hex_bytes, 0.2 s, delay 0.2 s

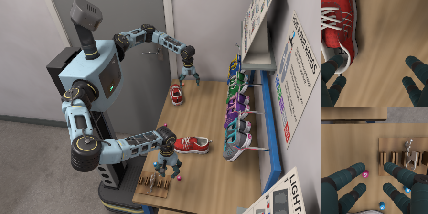R -67 914 562, -2 100 -8, -97 0 24, 26, tips 18 -21 131, 19 21 131, -19 21 131, -19 -21 131. L 82 916 1198, 0 100 -5, 100 0 4, 90, tips 18 53 131, 19 -53 131, -19 -53 131, -19 53 131. Base. Camera 1835, -8 67 73, 99 12 0

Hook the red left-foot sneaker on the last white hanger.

7FD7F5805800800800C4680080080080080080080080080080080080080080B8078008008003118008008008008008008008008008008008006387F4800
